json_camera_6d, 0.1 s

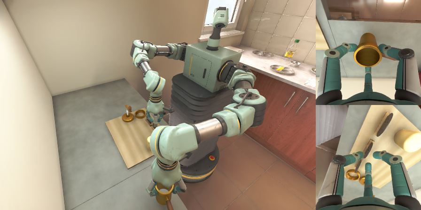R -13 91 821, -1 78 62, -85 32 -42, 27, tips 0 -22 146, 18 11 147, -19 11 147. L 23 278 513, -2 79 61, 90 28 -34, 58, tips 0 36 145, 32 -19 146, -33 -19 146. Base. Camera 668, 2 -79 -61
{"right": {"position": [-0.013, 0.091, 0.821], "rotation": [0.533, 0.530, -0.660, -0.846, 0.322, -0.424], "gripper": 0.027, "thumb": [0.000, -0.022, 0.146], "index": [0.018, 0.011, 0.147], "middle": [-0.019, 0.011, 0.147]}, "left": {"position": [0.023, 0.278, 0.513], "rotation": [0.439, -0.547, 0.713, 0.898, 0.281, -0.337], "gripper": 0.058, "thumb": [0.000, 0.036, 0.145], "index": [0.032, -0.019, 0.146], "middle": [-0.033, -0.019, 0.146]}, "base": [0.000, 0.000, 0.000]}

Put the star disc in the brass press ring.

{"right": {"position": [-0.014, 0.090, 0.821], "rotation": [0.532, 0.530, -0.660, -0.846, 0.322, -0.424], "gripper": 0.027, "thumb": [0.000, -0.022, 0.146], "index": [0.019, 0.011, 0.147], "middle": [-0.019, 0.011, 0.147]}, "left": {"position": [0.022, 0.276, 0.514], "rotation": [0.439, -0.546, 0.714, 0.898, 0.281, -0.338], "gripper": 0.043, "thumb": [0.000, 0.004, 0.131], "index": [-0.008, 0.005, 0.121], "middle": [0.008, 0.005, 0.121]}, "base": [0.000, 0.000, 0.000]}
